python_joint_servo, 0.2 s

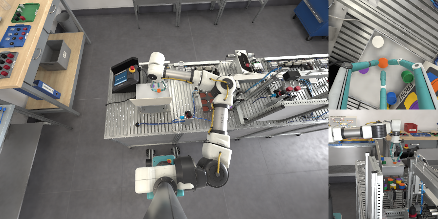R joints 102 23 -92 97 96 -90 -105, 604 -6 118, 0 0 -100, -100 1 0, 28, tips 0 -20 200, 18 10 200, -18 10 200. Torso joints 292. Camera 107 -9 978, 36 -3 -93, -8 -100 0
arm.servo_j([1.778, 0.394, -1.613, 1.699, 1.680, -1.562, -1.830])
arm.gripper.move(0.028)
arm.move_thumb(0.000, -0.020, 0.200)
arm.move_index(0.018, 0.010, 0.200)
arm.move_middle(-0.018, 0.010, 0.200)
torso.move(0.292)

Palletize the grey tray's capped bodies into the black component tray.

arm.servo_j([1.758, 0.395, -1.626, 1.702, 1.659, -1.545, -1.829])
arm.move_middle(-0.019, 0.010, 0.200)
